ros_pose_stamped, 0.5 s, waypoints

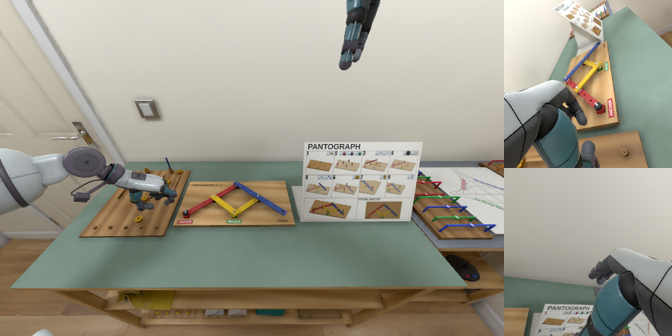R 688 -14 529, 0 0 -100, 99 -11 0, 119, tips 21 -14 152, 30 130 154, 6 130 155. L 456 482 74, 2 0 -100, -68 74 -1, 17, tips 24 -32 133, 25 -85 136, 9 -54 93. Base. Camera 209 30 571, 73 27 -63, 35 -94 0
right_pose: {position: {x: 0.6882, y: -0.0135, z: 0.5289}, orientation: {x: 0.745, y: 0.667, z: -0.001, w: 0.001}}
right_gripper: {position: 0.1190}
right_thumb: {thumb_x: 0.0213, thumb_y: -0.0136, thumb_z: 0.1519}
right_index: {index_x: 0.0299, index_y: 0.1296, index_z: 0.1536}
right_middle: {middle_x: 0.0058, middle_y: 0.1303, middle_z: 0.1545}
left_pose: {position: {x: 0.4558, y: 0.4822, z: 0.0738}, orientation: {x: -0.362, y: 0.932, z: -0.004, w: 0.008}}
left_gripper: {position: 0.0174}
left_thumb: {thumb_x: 0.0238, thumb_y: -0.0318, thumb_z: 0.1333}
left_index: {index_x: 0.0255, index_y: -0.0848, index_z: 0.1356}
left_middle: {middle_x: 0.0086, middle_y: -0.0544, middle_z: 0.0929}
base: {forward: 0.0000, left: 0.0000, turn_left: 0.000}

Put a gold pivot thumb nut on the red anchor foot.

right_pose: {position: {x: 0.6892, y: -0.0138, z: 0.5279}, orientation: {x: 0.744, y: 0.668, z: -0.001, w: 0.001}}
right_thumb: {thumb_x: 0.0212, thumb_y: -0.0135, thumb_z: 0.1519}
right_index: {index_x: 0.0300, index_y: 0.1295, index_z: 0.1536}
right_middle: {middle_x: 0.0057, middle_y: 0.1302, middle_z: 0.1545}
left_pose: {position: {x: 0.4149, y: 0.5624, z: 0.0386}, orientation: {x: -0.267, y: 0.964, z: 0.004, w: 0.009}}
left_gripper: {position: 0.0178}
left_thumb: {thumb_x: 0.0238, thumb_y: -0.0317, thumb_z: 0.1333}
left_middle: {middle_x: 0.0086, middle_y: -0.0544, middle_z: 0.0930}
base: {forward: 0.0002, left: -0.0001, turn_left: 0.000}
